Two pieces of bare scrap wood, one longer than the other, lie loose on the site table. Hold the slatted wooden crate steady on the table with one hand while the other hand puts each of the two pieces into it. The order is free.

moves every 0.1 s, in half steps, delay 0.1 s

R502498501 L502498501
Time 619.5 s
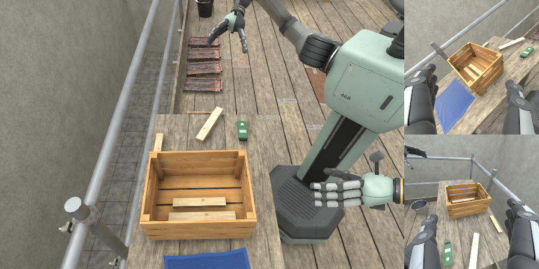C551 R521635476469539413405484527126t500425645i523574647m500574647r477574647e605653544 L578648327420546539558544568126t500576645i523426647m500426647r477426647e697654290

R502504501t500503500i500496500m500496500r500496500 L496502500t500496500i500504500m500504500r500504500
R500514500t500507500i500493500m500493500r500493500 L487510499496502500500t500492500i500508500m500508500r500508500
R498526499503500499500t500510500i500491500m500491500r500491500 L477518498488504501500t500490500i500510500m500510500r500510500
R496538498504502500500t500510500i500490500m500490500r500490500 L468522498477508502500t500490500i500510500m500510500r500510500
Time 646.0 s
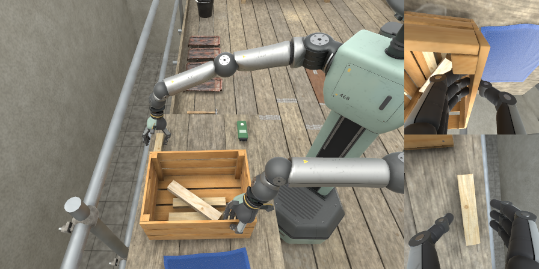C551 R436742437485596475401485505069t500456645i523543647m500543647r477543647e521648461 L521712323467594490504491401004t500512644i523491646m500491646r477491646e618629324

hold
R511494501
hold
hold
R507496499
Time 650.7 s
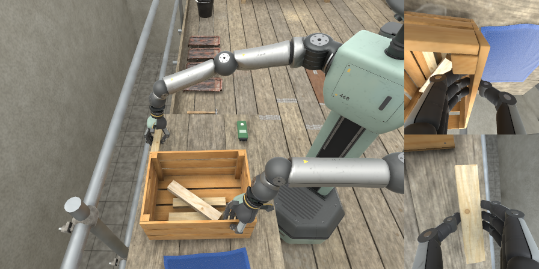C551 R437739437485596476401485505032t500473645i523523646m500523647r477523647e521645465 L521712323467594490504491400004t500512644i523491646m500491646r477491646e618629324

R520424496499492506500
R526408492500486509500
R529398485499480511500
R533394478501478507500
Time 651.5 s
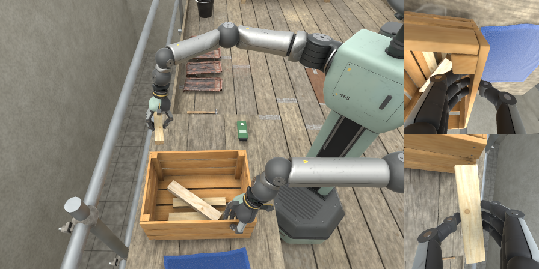C551 R446704429483595472404478485032t500473645i523523646m500523647r477523647e524628485 L521712323467594490504491401004t500512644i523491646m500491646r477491646e618629324

R542440416501478494500e492454441
R541460409502480496500e491462434
R540470402501480498500e493468430
R539484399500478500500e496476429
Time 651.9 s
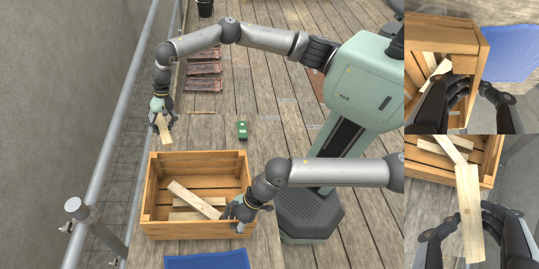C551 R456691410492595471407482467032t500473645i523523646m500523647r477523647e522617472 L521712323467594490504491400004t500512644i523491646m500491646r477491646e618629324

R537492398499478502500e497484430
R537500398498480504500e496500429
R537508398497480505500e496506428
R539522403498480504500e500510434
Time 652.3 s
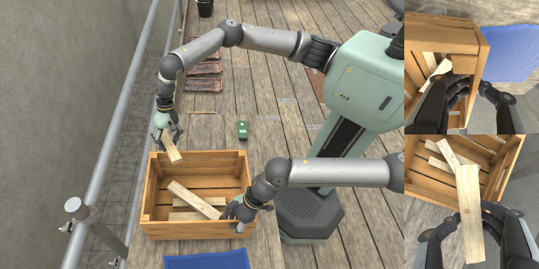C551 R463690387495595470414481453032t500473645i523523646m500523647r477523647e522615458 L521712323467594490504491401004t500512644i523491646m500491646r477491646e618629324

R543532409498480504500
R546552425500486500500
R545570442502492496500
R540582461503496495500
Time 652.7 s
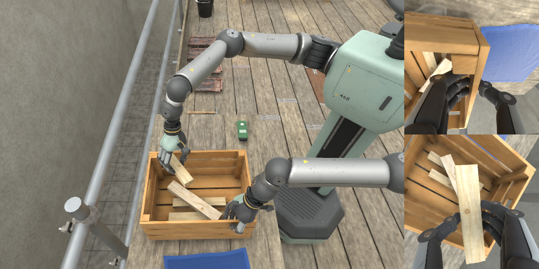C551 R472700369498595469420480443032t500473645i523523646m500523647r477523647e522620447 L521712323467594490504491400004t500512644i523491646m500491646r477491646e617629324

R535588477503498495500
R525584490502500496500
R518574495502500496500
R512560499
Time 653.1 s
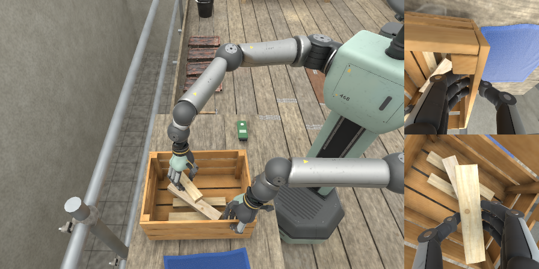C551 R478719364502596471420484441032t500473645i523523646m500523647r477523647e522630442 L521712323467594490505491401004t500512644i523491646m500491646r477491646e617629324

R507548499
R505536503500502500500
R504524502
R504508500
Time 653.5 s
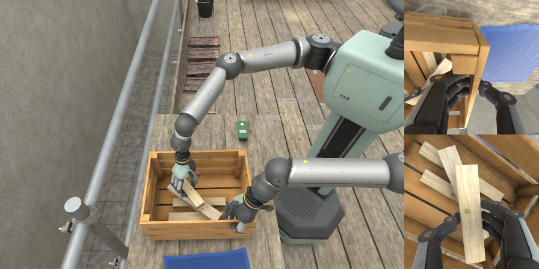C551 R479729364503596472420485442032t500473645i523523646m500523647r477523647e522635441 L521712323467594490505491401004t500512644i523491646m500491646r477491646e618629324

R504500500 Li500512494m500512494r500510496
hold
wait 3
R502498501
hold
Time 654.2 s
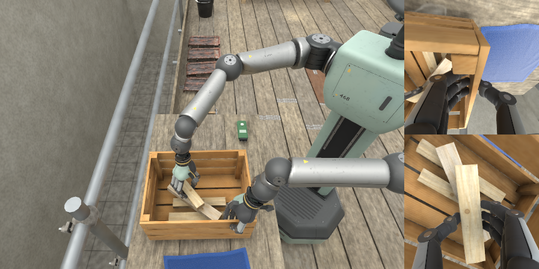C551 R479730364503596472420485442032t500473645i523523646m500523647r477523647e522636440 L521712323467594490505491401004t500512644i523491646m500491646r477491646e618629324

R502498501
hold
hold
hold
R504510502
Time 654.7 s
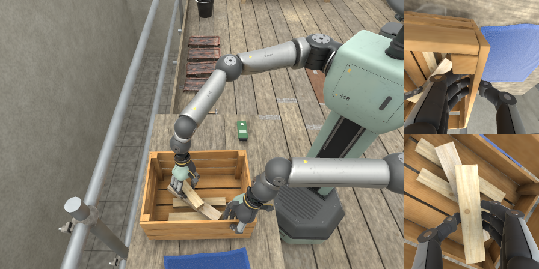C551 R478730364503596472420485442032t500473645i523523646m500523647r477523647e522636440 L521712323467594490505491401004t500512644i523491646m500491646r477491646e618629324

R504524502
R504530500
R503524499
R504520502
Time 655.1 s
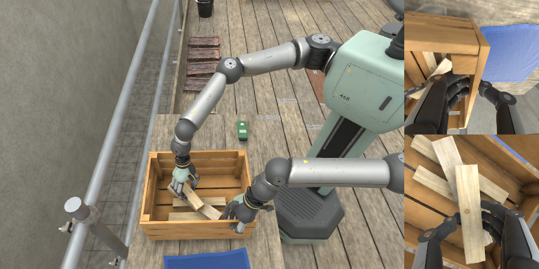C551 R478736364503596472420485442032t500473645i523523646m500523647r477523647e523640438 L521712323467594490505491401004t500512644i523491646m500491646r477491646e618629324

R504512502t500519494i500491498m500490497r500490497
R504506502t500506498i500497499m500496499r500497499
Rt500499500i500501500m500501500r500501500
hold
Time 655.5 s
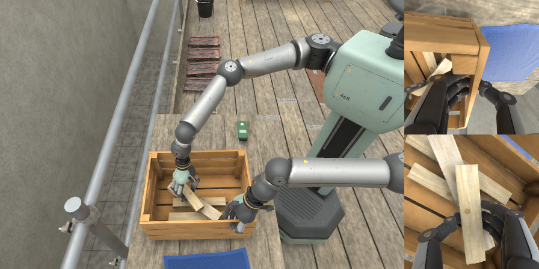C551 R478737364503596471420485442034t500472644i523524646m500524647r477524647e523640438 L521712323467594490505491401004t500512644i523491646m500491646r477491646e617629324

Rt500499500r500501500
Ri500501500m500501500
Rt500498500i500503500m500503500r500504501
Rt500494500i500507500m500508500r500510501
Rt500493500i500506500m500507500r500511501
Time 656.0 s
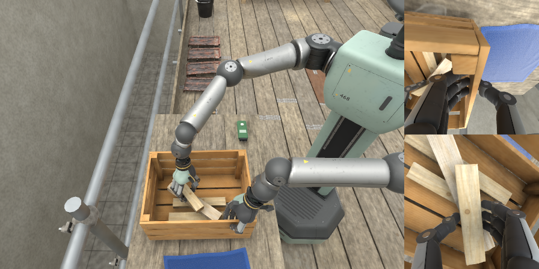C551 R478738364503596471420485442039t500470645i523527646m500526647r477524646e523641438 L521712323467594490505491401004t500512644i523491646m500491646r477491646e617629324

Rt500496500m500504500r500512501
Rt500499500r500510501
Rt500501500
R504500500
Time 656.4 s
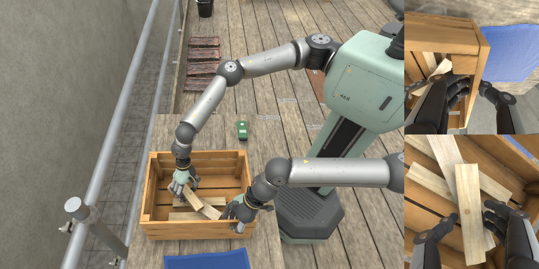C551 R478738364503596472420485442049t500465645i523532647m500532647r477535647e523641438 L521712323467594490505491401004t500512644i523491646m500491646r477491646e617629324

Rr500497500
hold
Rr500495499
R504488502
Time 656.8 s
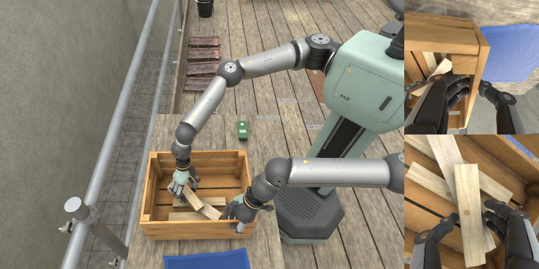C551 R478738364503596472420485442048t500466645i523532647m500532647r477534647e523641438 L521712323467594490505491401004t500512644i523491646m500491646r477491646e618629324

R504480502r500498500
R504470502
R505462503 Lt500484493i500509497m500509497r500508497
R506452505499500502500 Lt500494498i500503499m500503499r500503499
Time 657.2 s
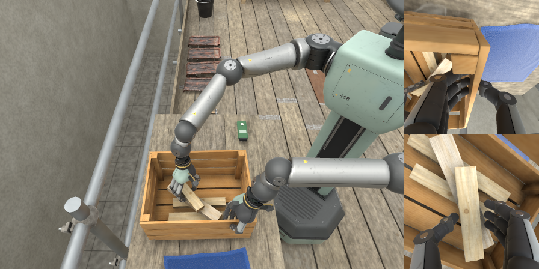C551 R478734364503596472420485442048t500466645i523532647m500532647r477532647e522638440 L521712323467594490505491401004t500512644i523491646m500491646r477491646e618629324

R507446508e493470514 Lt500501500i500499500m500499500r500499500
R508440515e495464520
R509436524e494466528 Lt500501500r500499500
R512438530e495470533 Li500499500m500499500
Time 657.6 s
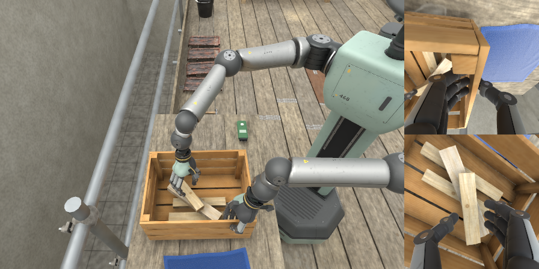C551 R479722366502596471420484442048t500466645i523532647m500532647r477532647e521631447 L521712323467594490505491401007t500514645i523489646m500489646r477489646e618629324

R513438533501498498500t500498500i500502500m500502500r500502500e497466534 Lt500503500i500497500m500497500r500497500
R515440538t500495500i500506500m500506500r500506500e499472535 Lt500508500i500492500m500491500r500491500
R514440540t500492500i500509500m500509500r500509500 L504496500t500511500i500489500m500489500r500488500
R516442541t500489500i500511500m500511500r500511500 L502480501t500512500i500487500m500487500r500487500
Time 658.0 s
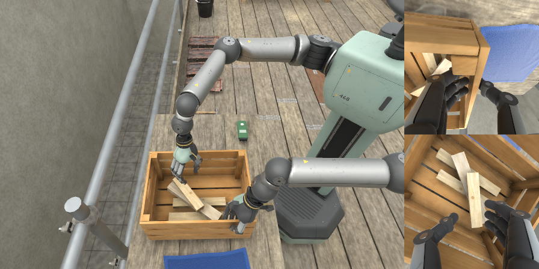C551 R481709374503596471420485441054t500464645i523535647m500535647r477535647e521624457 L521711323467594490505491401017t500519645i523485646m500484646r477484646e618629324

R517446543t500490500i500509500m500510500r500509500 L504466502t500513500i500487500m500488500r500488500
R515448543i500506500r500506500 L506446501t500513500i500488500m500488500r500488500
R514452540 L511430501t500513500i500488500m500488500r500488500
R514458535 L526422506t500510500i500490500m500490500r500490500
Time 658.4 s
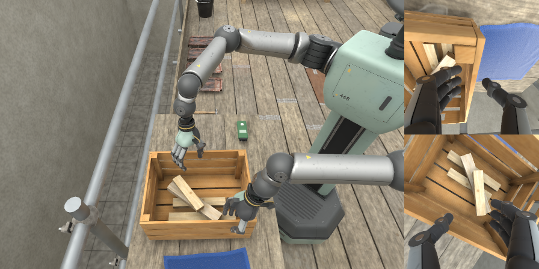C551 R484698383503596471420485442074t500454645i523545647m500546647r477545647e522620468 L521703323467594490505491401046t500533645i523470646m500470646r477469647e619623323

R512464530 L540424510
R510470525e506478516 L551446513e534464470
R510474520e507474512 L555472515e534466470
R508480517e506482507 L549488514e529478476
